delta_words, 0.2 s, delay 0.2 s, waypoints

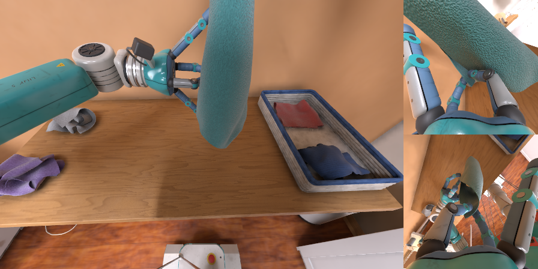R 30 -39 244, -1 100 1, -15 1 -99, 0, tips 0 -5 121, 98 0 106, 0 9 122, -97 0 107. L 18 140 284, 100 8 0, 0 -1 -100, 0, tips 0 2 120, 98 0 107, 0 -12 124, -99 0 106. Base. Head 0 48. Camera 353, 0 74 67, 100 0 0

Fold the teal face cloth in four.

R right 3 down 1 near 1 cw 10 tipleft 1 close 1t500507496i501500499m500489494r499500499 L left 6 up 1 away 1 tipaway 0t500497498i500500500m500513493r499500499 B501500500 E500500
